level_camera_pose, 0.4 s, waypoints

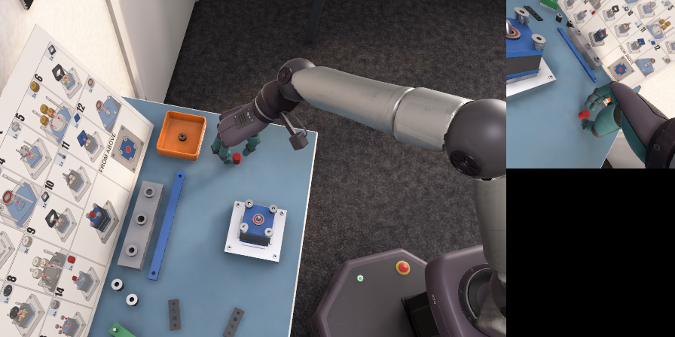R 16 890 448, 0 100 0, -96 0 -29, 24, tips 15 28 124, 24 66 125, 6 66 126, -10 41 66, -22 39 59. Base. Camera 925, 5 91 42, 100 -6 0
R504722362500600500404500471024t500500500i500500500m500500500r500500500l500500500 B500500500

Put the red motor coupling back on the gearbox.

R504725362500600500404500471024l500500499
